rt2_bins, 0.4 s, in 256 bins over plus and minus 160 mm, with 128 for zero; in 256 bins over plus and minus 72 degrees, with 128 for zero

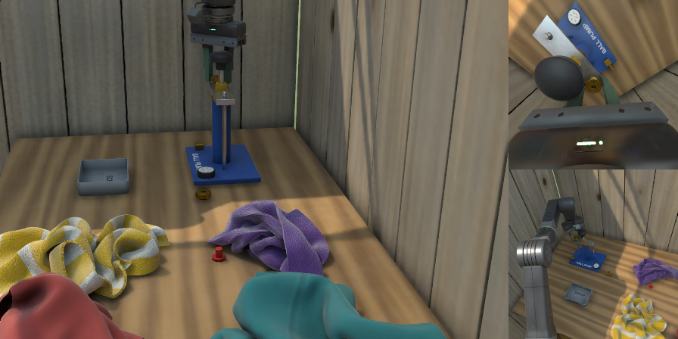R 715 218 190, 0 0 -100, -83 56 0, 34. Base. Camera 549 -1298 575, 15 92 -37, 99 -16 2

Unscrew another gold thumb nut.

0 128 128 128 128 128 141 191 128 128 128
